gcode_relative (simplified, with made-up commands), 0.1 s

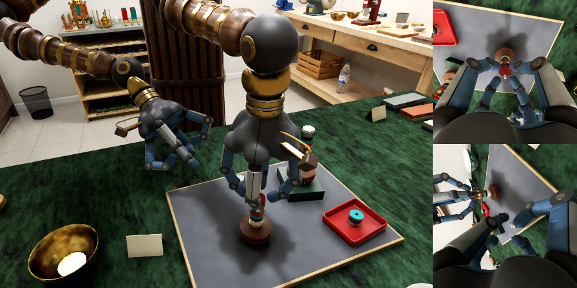R 721 107 122, 53 59 -62, -81 11 -58, 15, tips 0 0 178, 35 0 132, 0 34 132, -34 0 132. L 851 252 145, 0 0 -100, 96 -28 0, 36, tips 0 28 178, 27 1 178, 0 -28 178, -28 1 178. Base. Camera 1256 190 527, -83 -4 -55, -2 100 -3

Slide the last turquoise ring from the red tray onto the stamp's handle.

T1 G91 G1 X0.0 Y0.0 Z0.0 A0.0 B0.0 C0.0 S14.3
T2 G91 G1 X-0.1 Y6.4 Z24.6 A0.0 B0.0 C0.0 S42.7
T2 M100 (thumb) 0.0 1.0 1.0
T2 M100 (index) 1.4 -1.0 0.9
